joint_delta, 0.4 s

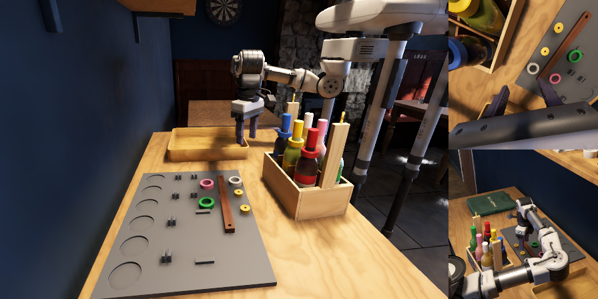R joints 23 98 -82 106 100 -95 -47, 654 241 174, 0 -1 -100, 76 65 -1, 60. Torso joints 683. Base. Camera 843 896 427, -16 -90 -40, -99 17 2

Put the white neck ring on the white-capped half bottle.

R476426426457403551320500 T501 B500500500
